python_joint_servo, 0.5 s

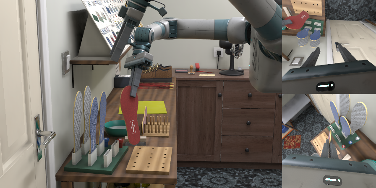R joints 90 30 -91 108 86 -56 39, 604 32 1068, 15 51 -84, 67 -68 -29, 4. L joints 136 46 -121 111 97 -72 -109, 635 281 1258, 43 4 -90, -18 98 -4, 81. Torso joints 781. Base. Camera 440 1682 1446, 8 -97 -22, -100 -8 -1
right.servo_j([1.575, 0.520, -1.595, 1.885, 1.509, -0.983, 0.673])
right.gripper.move(0.004)
left.servo_j([2.374, 0.806, -2.114, 1.943, 1.688, -1.260, -1.909])
left.gripper.move(0.081)
torso.move(0.781)
base.move(0.000, 0.000, 0.000)

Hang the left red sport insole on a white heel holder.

right.servo_j([1.648, 0.140, -1.588, 1.414, 1.650, -1.153, -0.135])
right.gripper.move(0.000)
left.servo_j([2.376, 0.805, -2.112, 1.941, 1.692, -1.262, -1.911])
torso.move(0.779)
